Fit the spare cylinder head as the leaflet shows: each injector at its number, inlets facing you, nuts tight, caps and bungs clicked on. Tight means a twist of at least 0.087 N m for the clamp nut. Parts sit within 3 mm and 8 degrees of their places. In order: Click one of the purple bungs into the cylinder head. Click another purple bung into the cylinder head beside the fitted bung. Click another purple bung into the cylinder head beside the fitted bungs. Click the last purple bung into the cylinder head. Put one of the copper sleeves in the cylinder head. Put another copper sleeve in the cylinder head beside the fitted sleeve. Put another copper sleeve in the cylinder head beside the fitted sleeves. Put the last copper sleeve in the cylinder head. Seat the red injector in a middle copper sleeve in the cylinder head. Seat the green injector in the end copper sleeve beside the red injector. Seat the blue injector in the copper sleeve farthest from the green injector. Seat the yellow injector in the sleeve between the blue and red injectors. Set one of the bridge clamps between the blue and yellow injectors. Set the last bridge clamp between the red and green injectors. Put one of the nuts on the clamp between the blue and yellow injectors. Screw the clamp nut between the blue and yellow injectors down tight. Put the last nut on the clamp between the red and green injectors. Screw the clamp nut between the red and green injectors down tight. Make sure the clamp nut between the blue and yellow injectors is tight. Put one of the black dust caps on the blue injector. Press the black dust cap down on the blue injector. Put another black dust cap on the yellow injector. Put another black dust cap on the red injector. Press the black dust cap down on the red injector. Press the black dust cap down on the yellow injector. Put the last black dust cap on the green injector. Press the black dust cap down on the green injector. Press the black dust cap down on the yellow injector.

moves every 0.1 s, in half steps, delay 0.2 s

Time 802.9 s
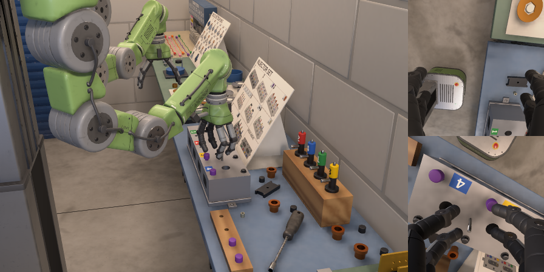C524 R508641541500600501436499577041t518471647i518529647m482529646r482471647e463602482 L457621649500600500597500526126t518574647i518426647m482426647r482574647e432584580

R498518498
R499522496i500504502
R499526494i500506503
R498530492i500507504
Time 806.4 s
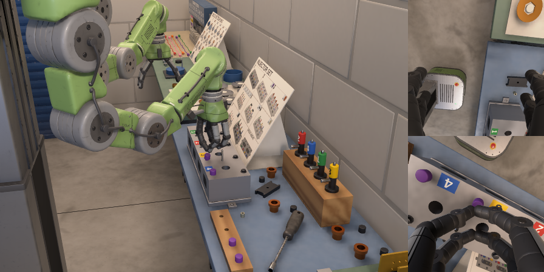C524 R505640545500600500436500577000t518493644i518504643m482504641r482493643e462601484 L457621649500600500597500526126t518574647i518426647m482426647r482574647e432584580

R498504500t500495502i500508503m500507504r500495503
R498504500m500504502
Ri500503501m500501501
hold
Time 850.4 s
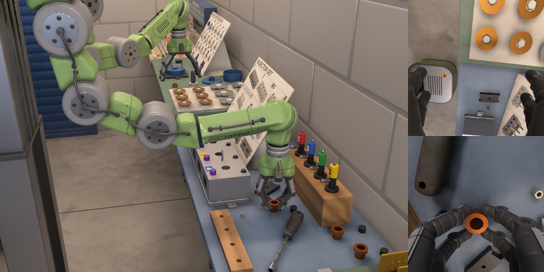C524 R546665506500600500400500507009t518488647i518514647m482514646r482487646e470602496 L476622672500600500596500527126t518574647i518426647m482426647r482574647e430585615

Ri500492497m500492497r500507498
R498494498t500505498
R498480498
R496462501500502500500i500494498
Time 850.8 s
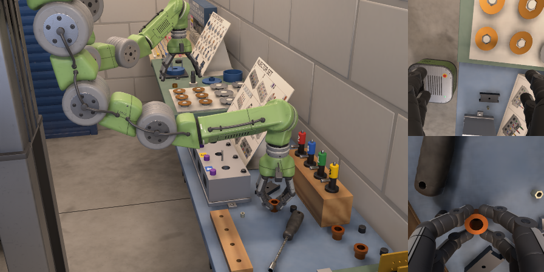C524 R546665506500600500400500507005t519490646i518511645m482512646r482489646e470602496 L476622672500600500596500527126t518574647i518426647m482426647r482574647e430585615

R486442509500506500500
R476426520500508500500
R467418528500510500500
R460416533500514502500
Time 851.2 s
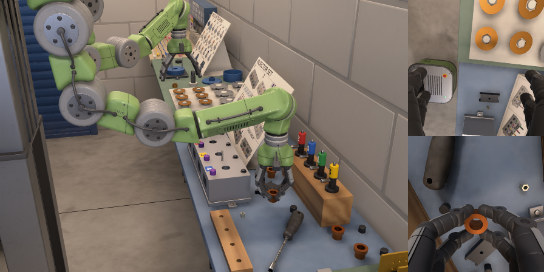C524 R544655508500600500401500510004t519490646i518511646m482512646r482489646e468600496 L476622672500600500596500527126t518574647i518426647m482426647r482574647e430585615

R451420539500516502500
R444430545500516502500
R436458553500514502500
R428488561500514502500
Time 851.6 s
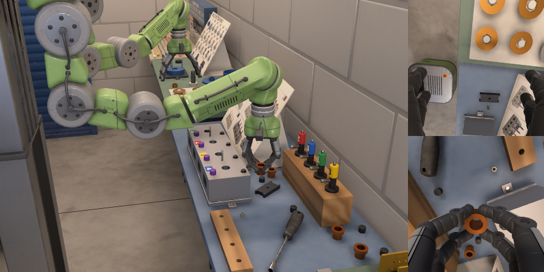C524 R536638515501600500402501520004t519490646i518511646m482512646r482489646e463596498 L476622672500600500596500527126t518574647i518426647m482426647r482574647e430585615

R428508561500514502500e455506510
R434516554500512502500e459506507
R450516542500508502500
R463514529500506502500
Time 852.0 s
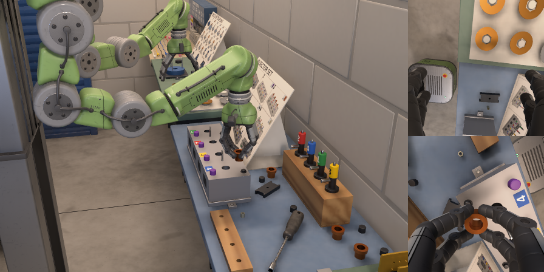C524 R521636528501600500405501530004t519490646i518511646m482512646r482489646e453596500 L476622672500600500596500527126t518574647i518426647m482426647r482574647e430584615

R481506515
hold
hold
hold
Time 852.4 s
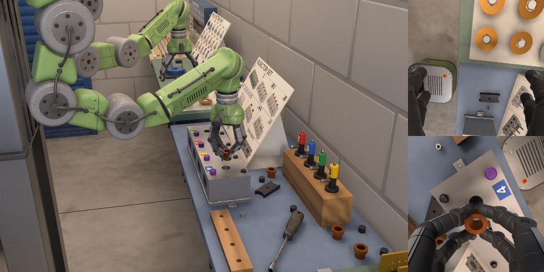C524 R515639534501600500406501534004t519490646i518511646m482512646r482489646e448598501 L476622672500600500596500527126t518574647i518426647m482426647r482574647e430584615

R494506481515500505500
R491514467532500507500
R495516468539500508500
R499514478534500507500
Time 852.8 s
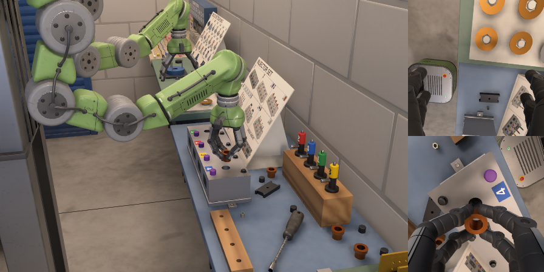C524 R514640532498600507406496533004t519490646i518511646m482512646r482489646e448599500 L476622672500600500596500527126t518574647i518426647m482426647r482574647e430584615

R501512487523500503500
R501512494511500502500
R500508498
R497506497
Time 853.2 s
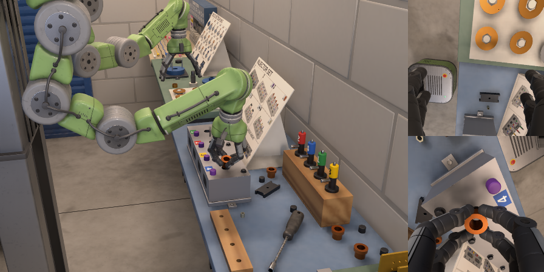C524 R514643528495596528406486531004t519490646i518511646m482511646r482489646e446604494 L476622672500600500596500527126t518574647i518426647m482426647r482574647e430584615

R499506494
R498504492495500497500
R498502498483500496500
R495502507468500495500
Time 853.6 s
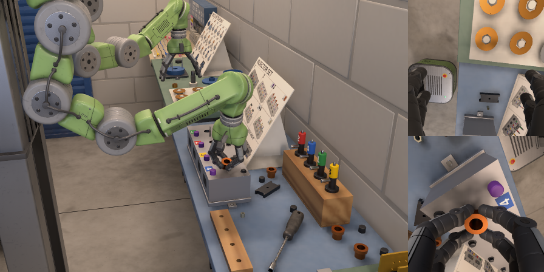C524 R515644528495596528406486531004t519491646i518511646m482512646r482489646e445605494 L476622672500600500596500527126t518574647i518426647m482426647r482574647e430584615

R496504511462500494500
R496502511466500493500
R497502507478500495500
hold
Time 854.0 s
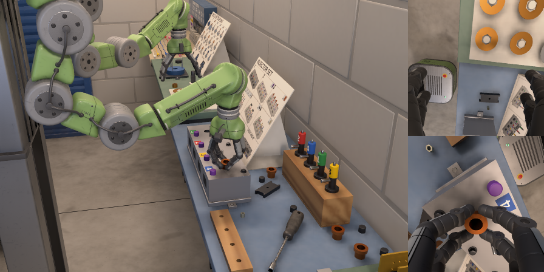C524 R514645529498600507406496533004t519491646i518511646m482512646r482489646e446603497 L476622672500600500596500527126t518574647i518426647m482426647r482574647e430584615

R498500498
hold
hold
hold
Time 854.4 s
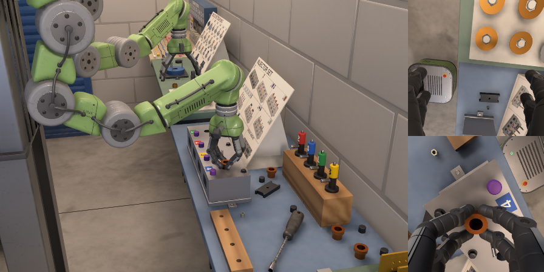C524 R514646530500600500406500534004t519491646i518511646m482511646r482489646e446602499 L476622672500600500596500527126t518574647i518426647m482426647r482574647e430584615

R498502498t499503499i500495498m500494498r500505498
R498506498t499492502i500506501m500506501r500494501
Rt499471503i500528503m500528503r500472503
R500500498t500457501i500543501m500542501r500458501
Rt500460499i500539500m500538500r500460499
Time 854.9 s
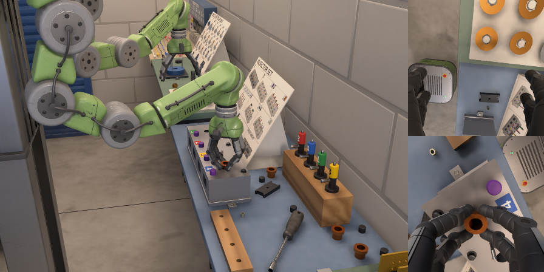C524 R514646530500600500406500533018t518483647i518517647m482518647r482483647e446602499 L476622672500600500596500527126t518574647i518426647m482426647r482574647e430584615

Rt500470496i500526497m500524498r500466496
R501500496t500483497i500513498r500477495
R503492495t500483497i500504499r500493498
R505474497500506500500t500484498r500503501
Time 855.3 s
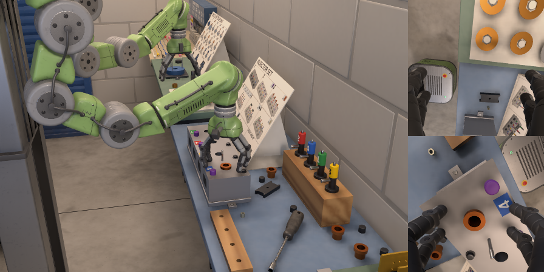C524 R513646530500600500406500534086t519453647i518555647m482553647r482443646e446603499 L475622672500600500596500527126t518574647i518426647m482426647r482574647e430584615

R504460499500514500500t499494499i500499500m500501500r500507502
R506446501500524500500t500504501r500506502
R509442502500532500500t500506502
R525456509500536500500t500505501
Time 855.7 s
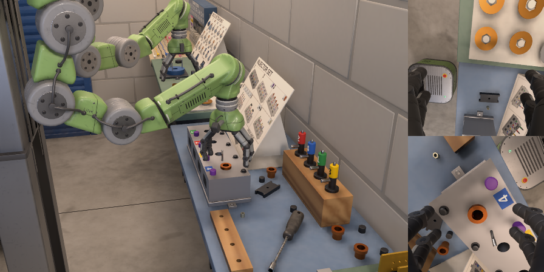C524 R515640530500600500409500541103t518437645i518557646m482556647r482442646e447600499 L476622672500600500596500527126t518574647i518426647m482426647r482574647e430584615

R540478514500534500500t500503501m500499500
R551500517500528500500
R553516519502524500500
R549524518502528500500
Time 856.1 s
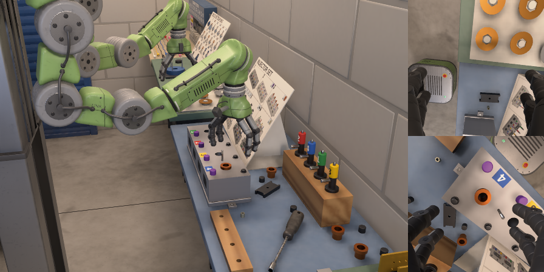C524 R521633533500600500422500562097t518444647i518557646m482556647r482444647e453595502 L475622672500600500596500527126t518574647i518426647m482426647r482574647e430584615

R542526515500534498500
R540530516500536498500
R545536517502538498500
R551540517502538498500
